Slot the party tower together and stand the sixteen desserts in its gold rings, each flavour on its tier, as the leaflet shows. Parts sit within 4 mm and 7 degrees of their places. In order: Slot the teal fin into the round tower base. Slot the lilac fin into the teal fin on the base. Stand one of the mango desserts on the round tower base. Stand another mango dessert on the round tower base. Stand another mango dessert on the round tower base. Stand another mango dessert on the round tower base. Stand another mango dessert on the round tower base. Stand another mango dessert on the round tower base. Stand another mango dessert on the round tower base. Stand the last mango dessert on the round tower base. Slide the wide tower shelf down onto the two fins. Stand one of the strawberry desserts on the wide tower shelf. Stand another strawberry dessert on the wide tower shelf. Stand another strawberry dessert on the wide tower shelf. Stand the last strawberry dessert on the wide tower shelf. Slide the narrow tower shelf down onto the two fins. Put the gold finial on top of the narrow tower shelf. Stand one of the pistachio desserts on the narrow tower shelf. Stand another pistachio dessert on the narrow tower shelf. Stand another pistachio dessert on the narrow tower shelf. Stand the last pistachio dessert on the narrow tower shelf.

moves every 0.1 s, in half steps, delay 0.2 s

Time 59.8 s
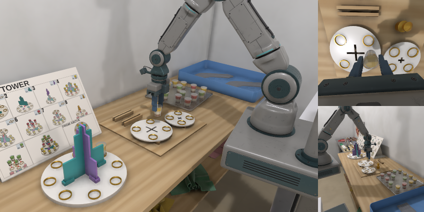C526 R506634519500600500554499584037e554505497

R446506391500490500500
R446506391500492500500
R446508391498492500500
R446508391498492500500
R444508392500492502500
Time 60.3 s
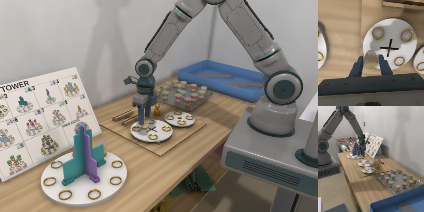C526 R493636491500600501548499588037e546507483

R446508391500492502500
R446508389500490500500
R446508391500492500500
R449510395500492500500
R460520417500492502500
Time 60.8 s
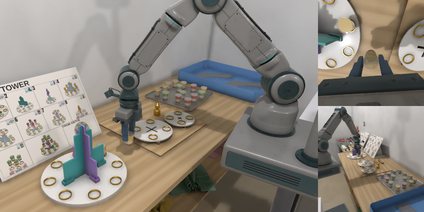C526 R480638464500600500541500591037e538512468

R472528444
R486522475498496500500
R495508492
hold
hold
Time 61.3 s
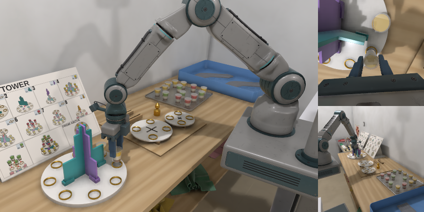C526 R472643448500600500537500593037e532520458

hold
R502510502
R504522502
R502528502502500500500
R500526500
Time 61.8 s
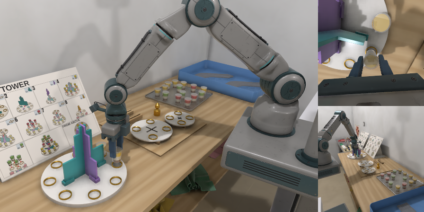C526 R473644448500600500537500593037e532520458

R500516500
hold
hold
R500502500500500500511
hold
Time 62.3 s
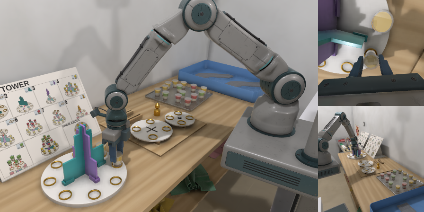C526 R473648449500600500537500593037e530523458

hold
hold
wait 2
R502468502
R503438510e527460516
R511422539500504502500
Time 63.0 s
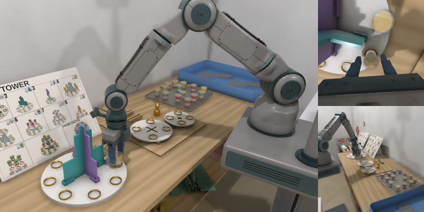C526 R473648449500600500537500593048e530523458

R519434573502510502500
R527458602504514504500
R530482614504514504506
R532498620504514504500
R530500620502516504500
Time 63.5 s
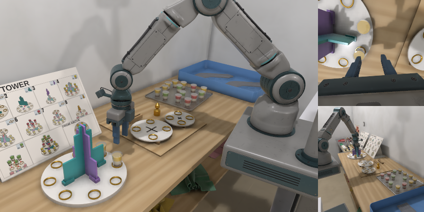C526 R476633461498600502541499591048e538512464

R532500620504516504500
R532500620504516504500
R532500620504514504500
R533500622504514504500
R532500620504514504500
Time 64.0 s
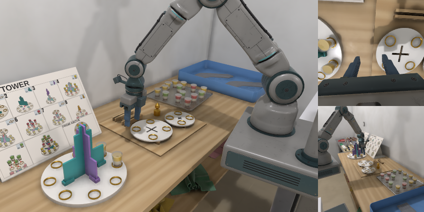C526 R483633491495600505553498585054e543508477

R532502618504516504500
R530502620504516504500
R533500622504514504500
R532500620504514504500
R532500618504514504500
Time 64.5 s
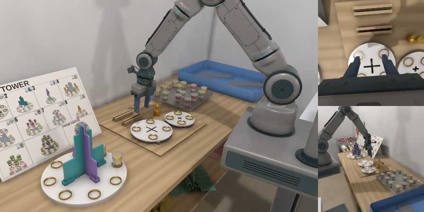C526 R491634521493599509564497577054e547508491

R530500618504516504500
R532500620504516504500
R532500620504516504500
R532500620504514504500
R532502618504514504500
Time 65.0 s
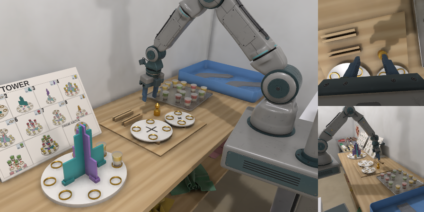C526 R498634551491599514573497568054e551512505

R532500620504514506500
R532500618504514506500
R532500620506516504500
R532500618506516504500
R532500618504514504500
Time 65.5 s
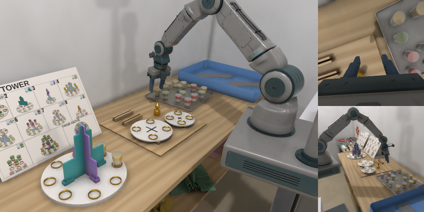C526 R506634581489598518581498558054e556519520

R532500620504514506500
R532502620504514504500
R530510616504516504500
R530520610504514504500
R522534583504510504500
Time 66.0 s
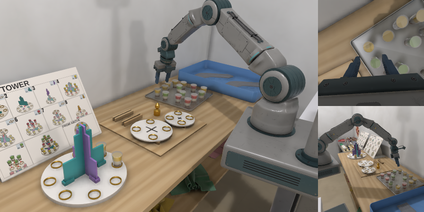C526 R514634611489597523588499547054e560531534

R513542549504506502500
R503530520
hold
R500500502
hold
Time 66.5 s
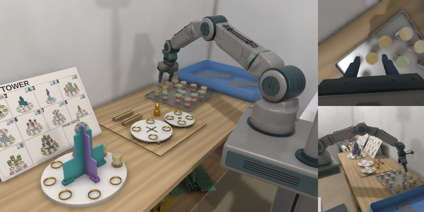C526 R519641629489596526592500540054e562547543

hold
R500518498
R502536496500500502500
R502548496
R500540500
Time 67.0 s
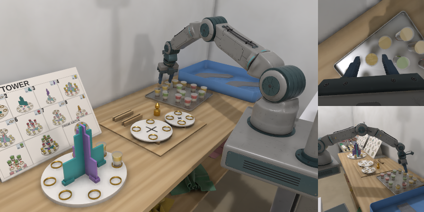C526 R519643629489596526592500540054e562548543

R500524500
hold
hold
R500500500500500500482
hold
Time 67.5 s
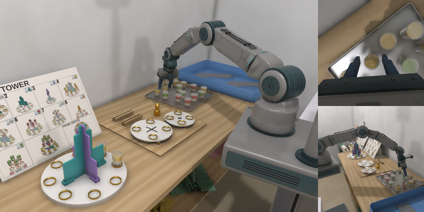C526 R519650628488596526592500540054e562552545

hold
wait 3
R500470498500498500495
R498438494500494500500
R488410477500488500495
R479408451500484500504
